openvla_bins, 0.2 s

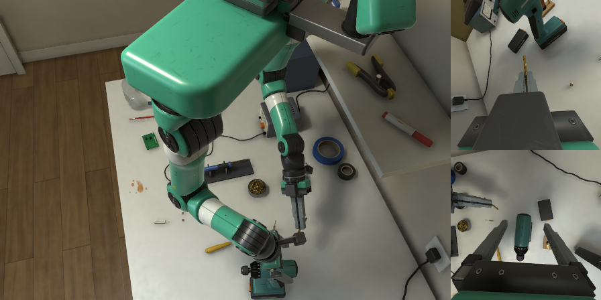R 157 289 1133, 42 42 80, 5 87 -49, 80. L 225 225 1328, 13 98 12, -82 4 57, 5. Base. Camera 1346, 0 -58 -82

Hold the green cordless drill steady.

128 128 128 128 128 128 255 100 134 117 119 161 149 1 128 128 128
